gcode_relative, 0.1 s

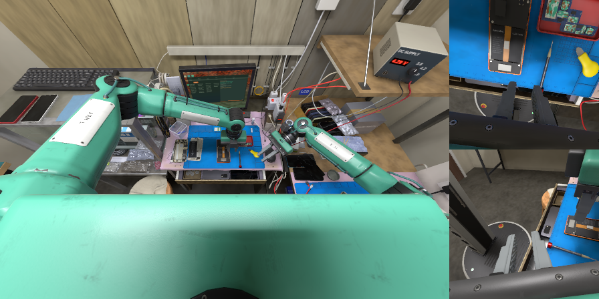R 428 -170 162, -42 77 -49, 88 48 0, 22. L 495 -40 116, -5 1 -100, -1 -100 -1, 24. Base. Head 0 60. Camera 122 -2 765, 49 0 -87, 0 -100 0

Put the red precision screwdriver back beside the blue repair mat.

T2 G91 G1 X6.8 Y11.9 Z13.0
